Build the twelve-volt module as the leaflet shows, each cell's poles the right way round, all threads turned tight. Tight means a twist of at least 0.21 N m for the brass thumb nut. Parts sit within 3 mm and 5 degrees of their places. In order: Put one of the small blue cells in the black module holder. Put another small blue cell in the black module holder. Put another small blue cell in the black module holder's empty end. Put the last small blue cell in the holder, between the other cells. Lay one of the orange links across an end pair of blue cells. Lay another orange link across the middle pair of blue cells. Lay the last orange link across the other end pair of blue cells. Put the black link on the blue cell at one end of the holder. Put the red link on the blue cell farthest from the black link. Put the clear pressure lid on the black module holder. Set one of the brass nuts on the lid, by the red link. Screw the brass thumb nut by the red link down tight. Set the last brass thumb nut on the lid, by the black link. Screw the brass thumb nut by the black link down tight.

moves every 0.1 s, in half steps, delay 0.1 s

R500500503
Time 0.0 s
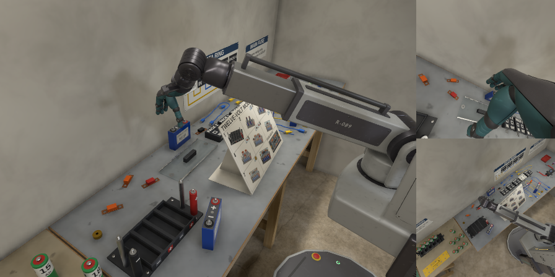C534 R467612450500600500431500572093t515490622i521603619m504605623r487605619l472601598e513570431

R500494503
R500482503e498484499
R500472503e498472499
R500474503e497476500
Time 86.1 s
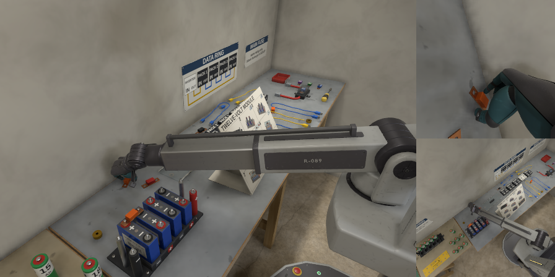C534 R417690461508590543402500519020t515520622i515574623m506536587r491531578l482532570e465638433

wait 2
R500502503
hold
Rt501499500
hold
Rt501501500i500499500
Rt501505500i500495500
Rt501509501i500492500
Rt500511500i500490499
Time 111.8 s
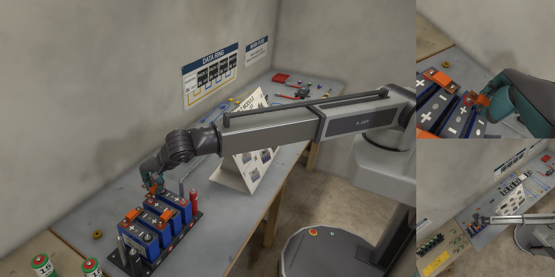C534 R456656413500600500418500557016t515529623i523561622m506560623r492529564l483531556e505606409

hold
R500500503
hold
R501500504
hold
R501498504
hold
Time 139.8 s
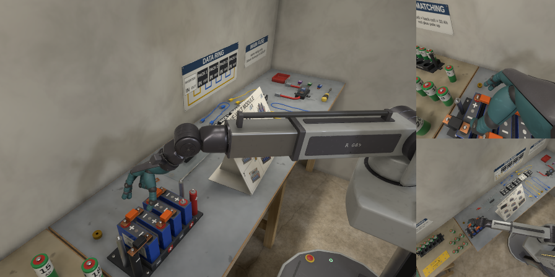C534 R450640397480590460420509560066t515507622i524590623m506587623r492531578l482532570e510597404

R486474624522514485500t500509500i500491501m500489500
R486484624523512487500t500507500i500489501m500489500
R486506624522512485500t500505500i500489500m500495500
R486526624522512485500t500505500m500496500
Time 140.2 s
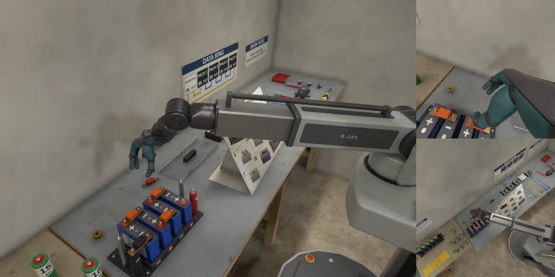C534 R447638421486596475426507567047t515515622i524579624m506576623r492531578l482532570e502592418

R486538621522512485500t500506500
R488544617522512485500t500501499i500504499m500496499
R486552613522512485500t500508498i499500500m500494498r500499497l501500498
R488558603519510488500t500498500i500499500m501500500r499500500l500500501
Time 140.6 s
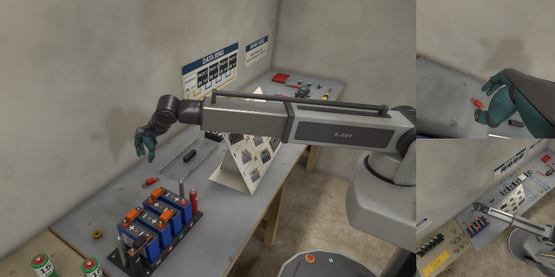C534 R445648447496600491433504574040t515519621i523577623m506572622r492531578l482532570e493599432

R491572579516508491500t500501500m500502500l500500501
R493582555512506495500t500502500i500498500m500501500r499500500l500500501
R496580528t501512498i500495500m500495499r500499496l501500497
R501570510503502500500t500500501i500499500m500500501r500500499l501501500
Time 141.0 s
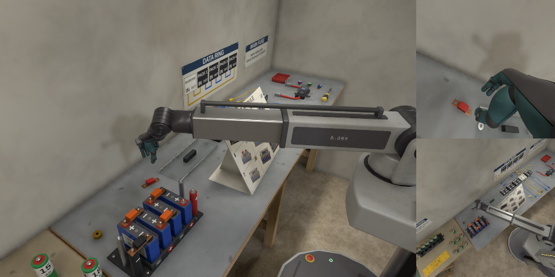C534 R443667460500600499437501577030t516526621i523572623m506571622r491531577l482532569e488613439

R501542501m500502501
Rt499494501
R501502501
hold
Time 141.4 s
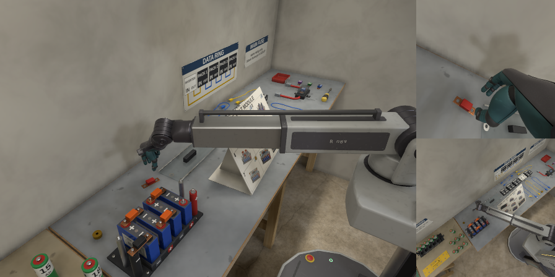C534 R443671460500600500437500578038t515521622i524574623m506574623r491531578l482533570e488618439

hold
hold
R493524495
R488552492500498500500
R488562492
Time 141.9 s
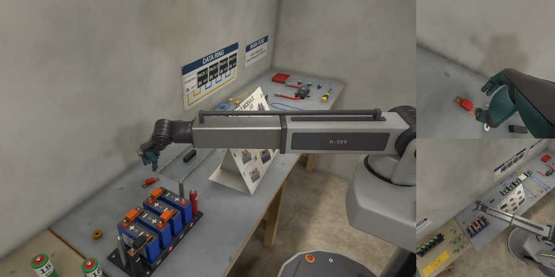C534 R442674459500600500437500578038t515521622i524574623m506574623r491531578l482533570e487623438

R493562495
R497556497
R500546500
R501528501
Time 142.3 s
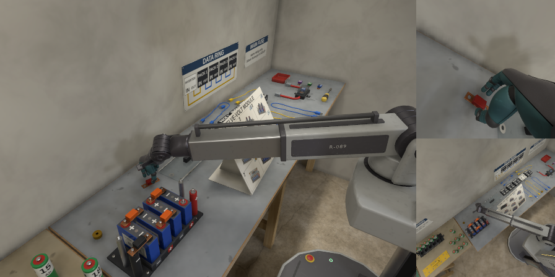C534 R441687458500600500436500577038t515521622i524574623m506574623r491531578l482533570e486634437

R501510501
hold
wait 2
Rt500504500i500496500m500496500
Rt500507500i500493500m500492500
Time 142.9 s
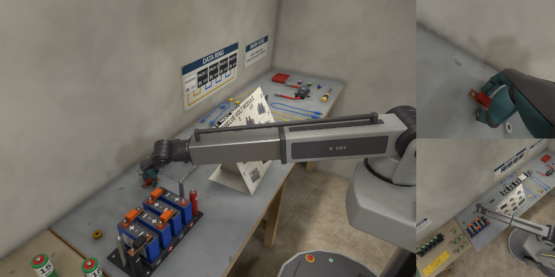C534 R441690458500600500436500577038t515521622i524574623m506574623r491531578l482533570e486635437

Rt500510500i500490500m500489500
R500500503t500511500i500491500
Rt500504500m500494500
Rt500499500m500498500
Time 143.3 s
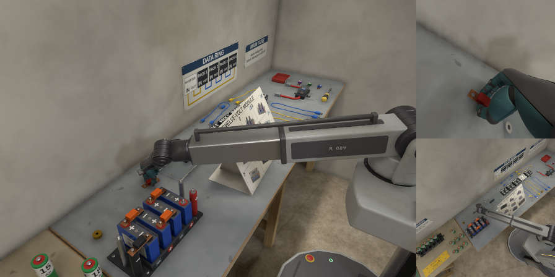C534 R441690458500600500436500577018t515530622i524564623m506564623r491531578l482533570e486635437

Rt501506497i499496499m500495498r500499499l501500500
Rt502516494i499493498m500492496r501499496l501499497
Rt503522491i499491497m499490495l502499496
Rt502520493i499490498r500499496
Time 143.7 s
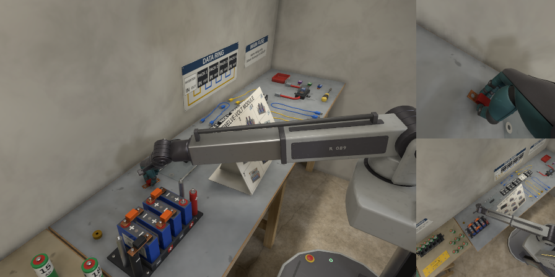C534 R441690458500600500436500577016t515531621i523562623m507562623r491531576l482532568e486635437

Rm499490496r500499496l502499496
Rr500499496l501499496
Rr500499496l501499496
Rr500499496l501499496
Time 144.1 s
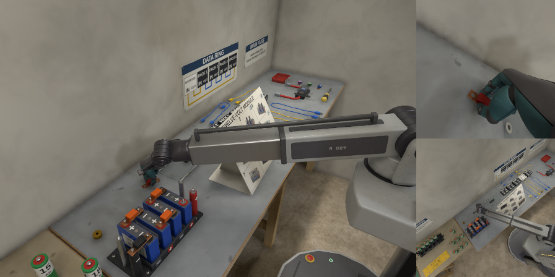C534 R441690458500600500436500577016t515531621i524562623m506562623r492530572l483531563e486635437

Rr500499496l501500497
R501482501
R501452501t503520492r500499496l500500498
R501422501
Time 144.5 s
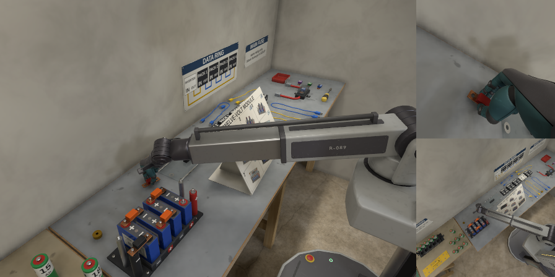C534 R441685458500600500436500577016t515531621i524562623m506562623r492528568l484530559e486631437

R500400503r500500496l500501498
R503388497
R509386492499498499500
R521390478499496499500r500500497
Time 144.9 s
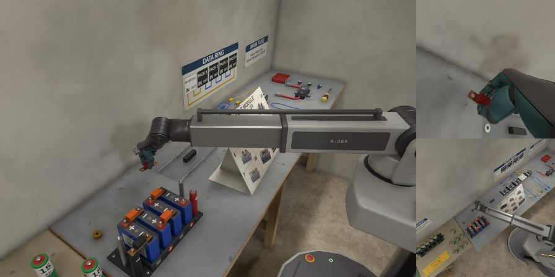C534 R442661457500600500436500577016t515531621i524562623m506562623r492528565l483531557e487610436

R537398463500492500500
R552410444500488500500
R564426431500486500500
R573446423500486500500
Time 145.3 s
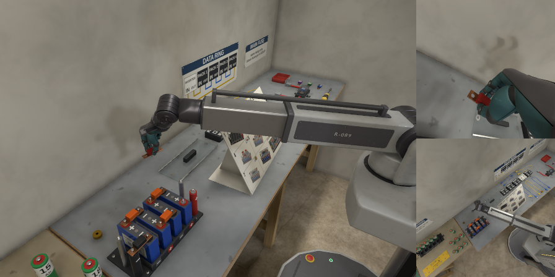C534 R453641445500600500430500571016t515531621i524562623m506562623r492528564l483531556e500593427

R579466417499484499500
R579494414499482499500
R579524412499482499500
R577546416499484499500
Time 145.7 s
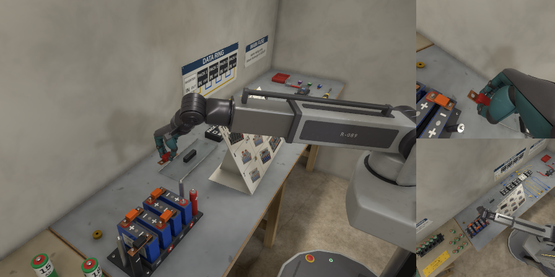C534 R470639426500600500421500562016t515531621i524562623m506562623r492528564l483531556e519592413

R570556423500486500500
R554560443499488499500
R531564469
R512552489499498499500
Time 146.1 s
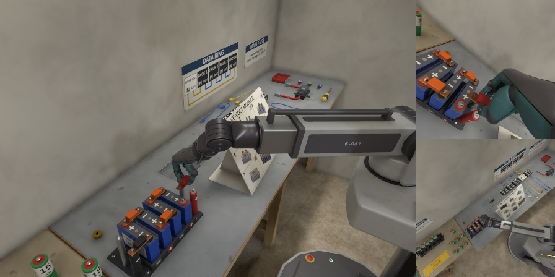C534 R482652413500600500417500555016t515531621i524562623m506562623r492528564l483531556e532603404

R501526499
hold
hold
hold
hold
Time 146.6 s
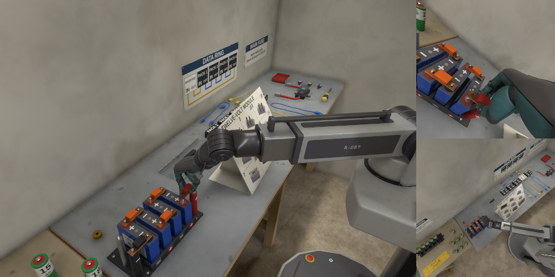C534 R483656412500600500416500555016t515531621i524562623m506562623r492528564l483531556e532606404

hold
hold
R498500504
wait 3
R500510503500498500500
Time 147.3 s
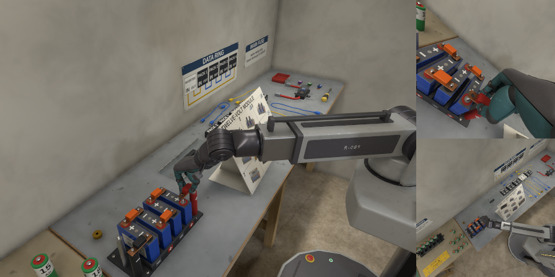C534 R482656412500600500416500555016t515531621i524562623m506562623r492528564l483531556e532606404

R500518503
R498512504499498501500
R498504504
R500502503
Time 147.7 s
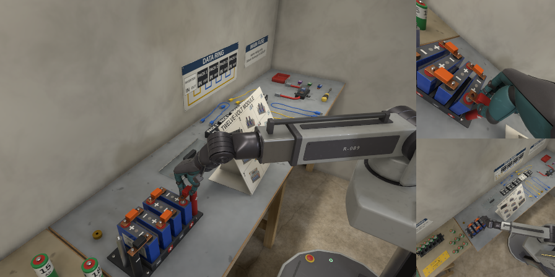C534 R482658412499600500416500554016t515531621i524562623m506562623r492528564l483531556e533608405

hold
hold
hold
R501506501
R503514500
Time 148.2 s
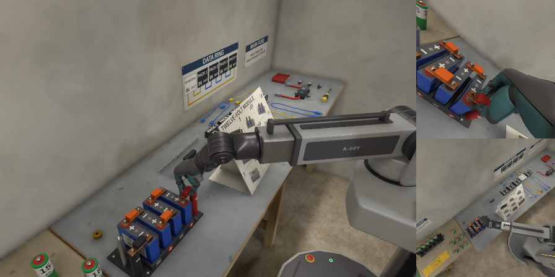C534 R482659412499600500416500554016t515531621i524562623m506562623r492528564l483531556e533609404

R503516500
R501516501
R500510503
R500504503
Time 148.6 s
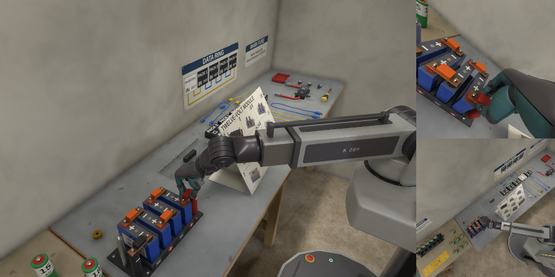C534 R483662412499600500416500554015t515531621i524562623m506562623r492528564l483531556e533611404

R500504503
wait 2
R500502503t501510497i499495499m500495498r500500499
R500500503t500500501i500499500m500499500r500500501
Rt500499500i500501500m500501500r499500500
R501500501r500500499
Rt500500499i500501500m500501500r500500499
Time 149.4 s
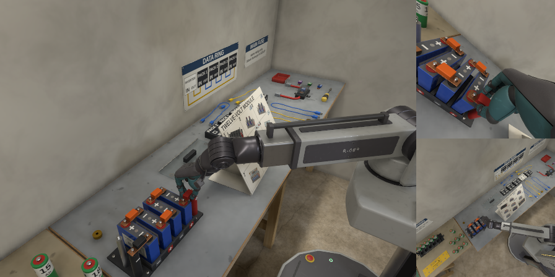C534 R483662412499600500416500554019t515529622i524563623m506564623r492528565l483531557e533611404

R501500501t500499499i500501500m500501499
Rt500495500i500505500m500505500r500500501l500500501
Ri500508499m500507499r499501506l500500502
R500500503t500497501m500506500l499500509
Ri500503499m500502500r499502510l500499509
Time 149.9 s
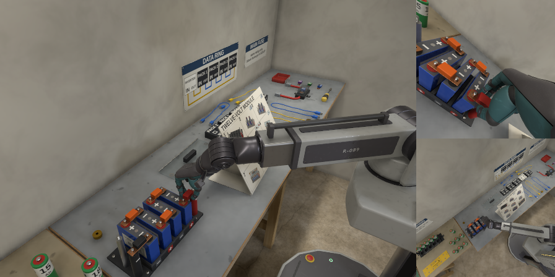C534 R483662412499600500416500554030t515525622i524570623m506570622r492529569l483531559e533611404

R500496503r500501504
R500480503i500499501r500501503l500501506
R500462503r500501503
R500442503l500502504
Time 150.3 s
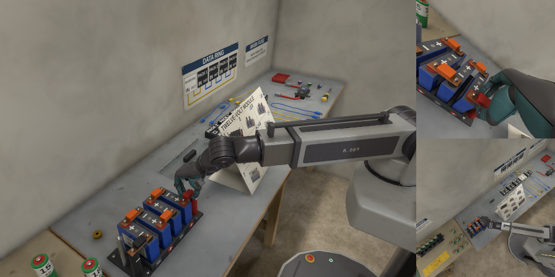C534 R483658412499600500416500554030t515525622i524571623m506570623r492530576l482531567e533608404

R500430503i500499500r500501502
R500438503l500501502
R500454503
R498474504
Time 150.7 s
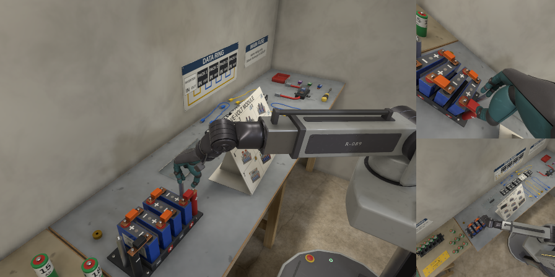C534 R483646412499600499416500554030t515525622i524570623m506570623r492531578l482532570e533597404

hold
R500498503
hold
hold
hold
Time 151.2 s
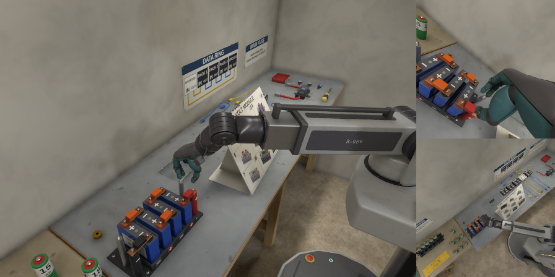C534 R483643412499600500416500554030t515525622i524570623m506570623r492531578l482532570e533596404

B500501500
B500505500
B500511500
B500517500
B499522500
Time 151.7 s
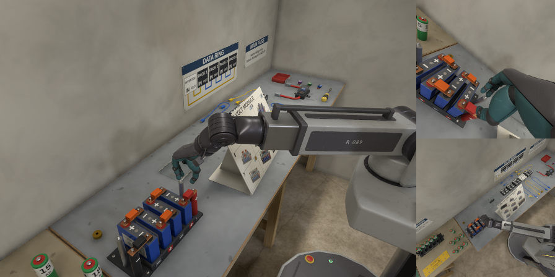C534 R481643409499600499416500554030t515525622i524570623m506570623r492531578l482532570e531596400

B499527500
R499500501 B499532500
B499537500
B499542500
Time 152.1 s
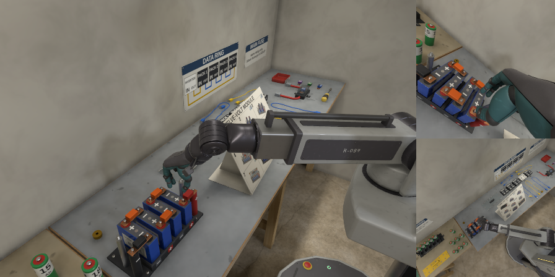C534 R474643398499600499416500554030t515525622i524570623m506570623r492531578l482532570e523596388

B499546500
B499549500
B499551501
B499555501
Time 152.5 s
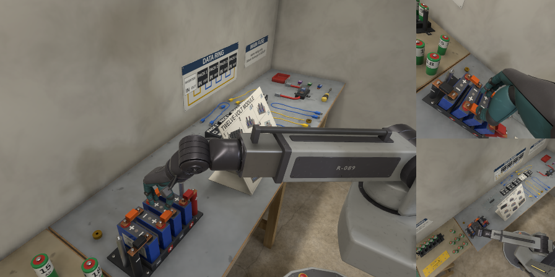C534 R463644381499600500416500553030t515525622i524570623m506570623r492531578l482532570e512596370

B499558500
B499559500
B499560500
B499561500
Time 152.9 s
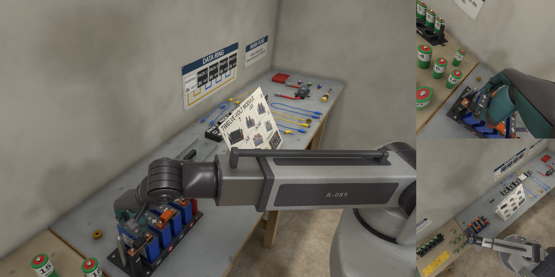C534 R449644359499600500415500553030t515525622i524570623m506570623r492531578l482532570e497596348

B498561500
B498562500
B499561500
B499558500
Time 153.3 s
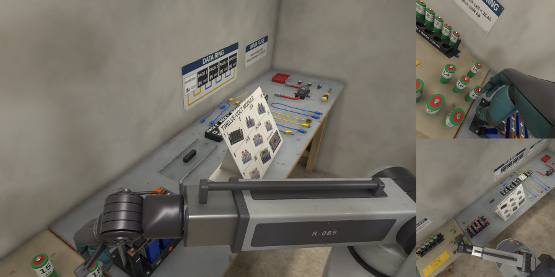C534 R434643336499600500415500553030t515525622i524570623m506570623r492531578l482532570e483596325

B499556500
B499553500
B499551500
B499548501
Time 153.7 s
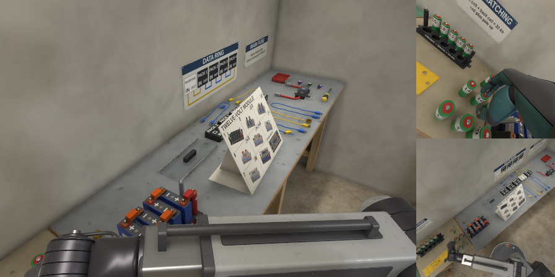C534 R421644315499600500415500553030t515525622i524570623m506570623r492531578l482532570e470596305

B499544501
B499539500
B499535500
B499529500
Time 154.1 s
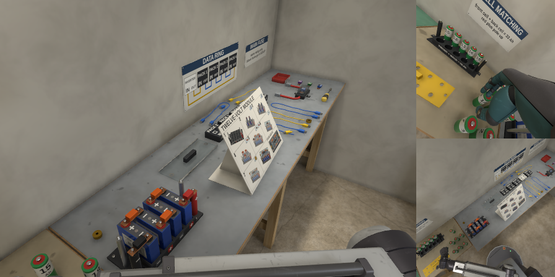C534 R410644297500600500415500553030t515525622i524570623m506570623r492531578l482532570e461596290

B500525500
B500519500
B500513500
B500508500
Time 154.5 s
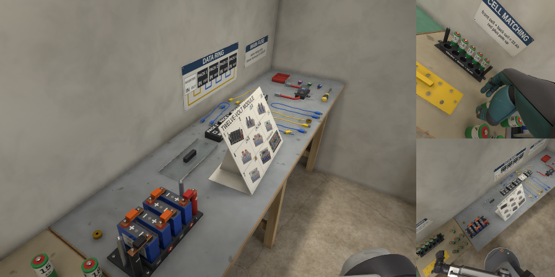C534 R405644291500600500415500553030t515525622i524570623m506570623r492531578l482532570e456596283

hold
hold
hold
hold
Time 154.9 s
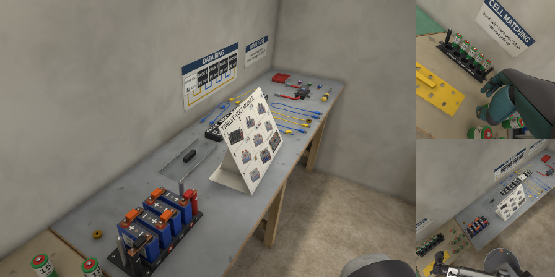C534 R405643290499600500415500553030t515525622i524570623m506570623r492531578l482532570e455596282

R508502530501500499500
R520502563502500496500t500496500i500504500m500504500
R530504589502500496500
R536504608503500494500
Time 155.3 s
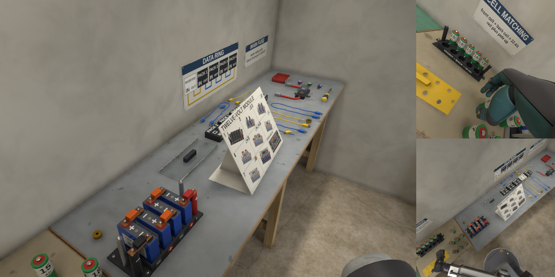C534 R408644298501600500415501553033t515523622i524571623m506572623r492531578l482532570e458596291

R540504618505500493500
R538504617505502493500
R538506617505502493500
R538506617506500495500
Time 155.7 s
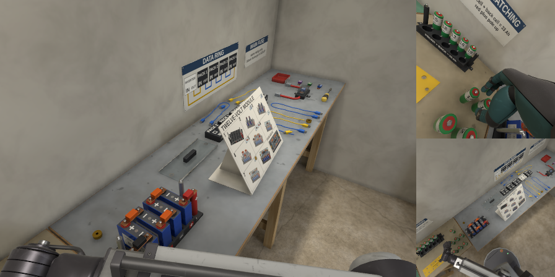C534 R416645324506600503416503554038t514521622i524574623m506574623r492531578l482532570e464596311

R540504618506500495500
R540504618506502492500
R538506617505502493500
R540506618506500495500
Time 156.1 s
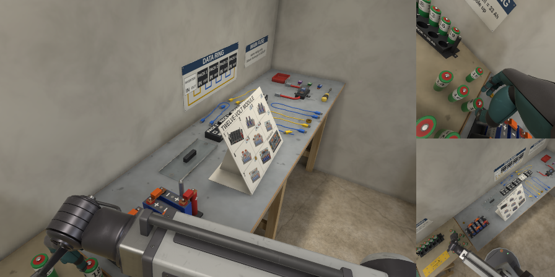C534 R425646350510599506416505554038t514521622i524574623m506574623r492531578l482532570e470597330

R538506617506500495500
R538504617505502493500
R540504618506502492500
R540506618506500492500
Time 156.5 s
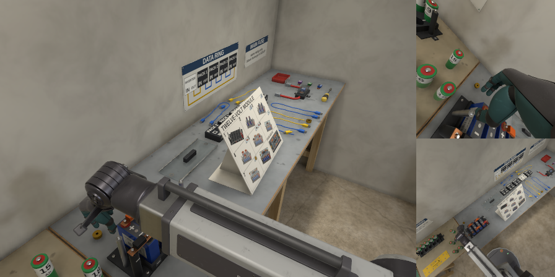C534 R434647375515599509417507555038t514521622i524574623m506574623r492531578l482532570e474597349

R538506617506500495500
R538506617506500495500
R538506617505500493500
R537504615505502493500
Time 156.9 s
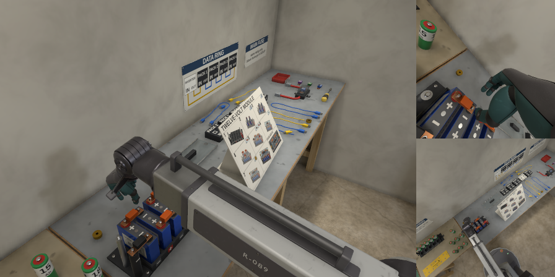C534 R443648401519597513417509555038t514521622i524574623m506574623r492531578l482532570e478598370

R538504617507502493500
R538506617507500493500
R538506617506500495500
R538506617506500495500
